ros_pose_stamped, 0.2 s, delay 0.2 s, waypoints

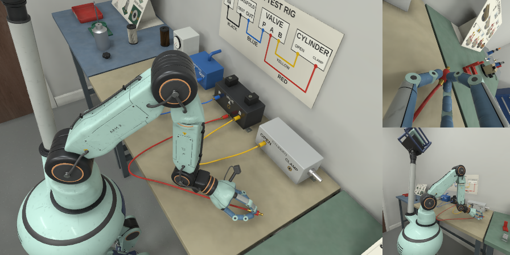R 434 -272 57, 65 -64 -42, -57 -77 28, 9, tips 0 -17 146, 6 5 142, -10 8 144. Base. Camera 45 -589 924, 31 61 -73, 90 -43 2
pose: {position: {x: 0.4338, y: -0.2718, z: 0.0570}, orientation: {x: 0.820, y: -0.194, z: 0.461, w: 0.278}}
gripper: {position: 0.0090}
thumb: {thumb_x: 0.0000, thumb_y: -0.0167, thumb_z: 0.1459}
index: {index_x: 0.0062, index_y: 0.0052, index_z: 0.1420}
middle: {middle_x: -0.0098, middle_y: 0.0083, middle_z: 0.1443}
base: {forward: 0.0000, left: 0.0000, turn_left: 0.000}

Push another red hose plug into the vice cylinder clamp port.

pose: {position: {x: 0.5247, y: -0.2933, z: 0.0590}, orientation: {x: 0.846, y: -0.077, z: 0.495, w: 0.183}}
gripper: {position: 0.0000}
thumb: {thumb_x: 0.0000, thumb_y: -0.0077, thumb_z: 0.1417}
index: {index_x: 0.0032, index_y: 0.0032, index_z: 0.1410}
middle: {middle_x: -0.0018, middle_y: -0.0017, middle_z: 0.1383}
base: {forward: -0.0005, left: -0.0001, turn_left: 0.000}
